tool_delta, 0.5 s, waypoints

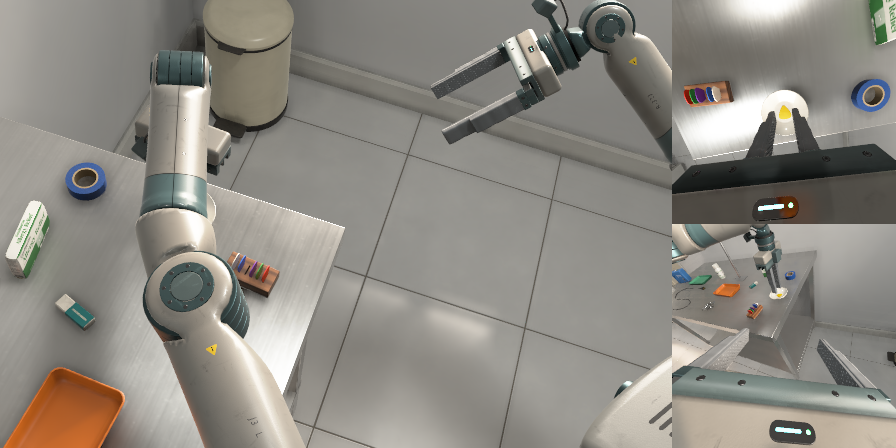R 261 951 827, -80 56 -20, 1 35 94, 128. L -133 1085 725, -3 100 -8, -93 0 36, 30. Camera 1132, 8 84 54, 100 -10 0

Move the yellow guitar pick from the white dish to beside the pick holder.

R500500500500500500500 L500500512500500500504
